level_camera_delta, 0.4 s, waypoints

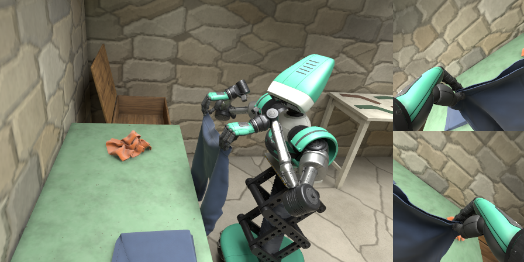R 112 597 1319, -41 91 -9, -89 -42 -20, 0, tips 15 39 124, 22 50 126, 4 48 125, -13 47 121, -28 48 109. L 174 593 1018, -42 91 -8, 88 42 19, 0, tips 16 -37 125, 21 -52 126, 7 -49 126, -12 -47 122, -28 -49 109. Base. Camera 1750, 5 47 88, 99 -11 0

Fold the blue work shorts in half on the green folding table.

R502500501500500500500t505538479i496477489m501489494r500500500l500500500 L502500499500500500500t505458476i498525488m497512493r500499500l500500500 B500500500
